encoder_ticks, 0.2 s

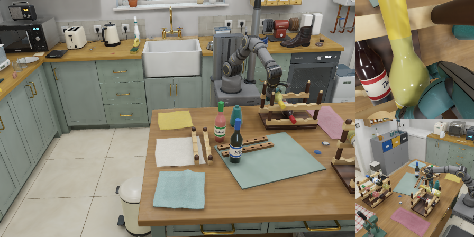R joints -30 31 -19 79 23 97 73, 408 197 160, -58 64 -50, 1 -61 -79, 49, tips 14 9 104, 20 69 105, 5 71 105. Torso joints 579. Base. Camera 1898 -340 908, -86 -2 -51, 0 100 -4
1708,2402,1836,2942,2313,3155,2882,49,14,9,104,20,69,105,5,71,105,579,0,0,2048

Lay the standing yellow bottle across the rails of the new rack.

1707,2402,1836,2943,2313,3154,2881,50,14,8,104,20,71,105,5,72,105,579,0,0,2048
